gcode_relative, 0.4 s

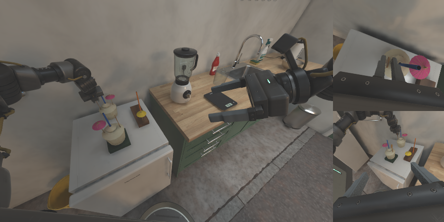R 368 -109 453, 23 84 -50, 97 -26 0, 110. L 678 513 175, 38 35 -86, 67 -74 0, 15. Camera 132 6 640, 71 5 -70, 7 -100 0

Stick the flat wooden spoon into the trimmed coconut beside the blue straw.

T2 G91 G1 X-25.1 Y-14.1 Z65.1 A1.1 B-1.4 C-2.1 S39.3
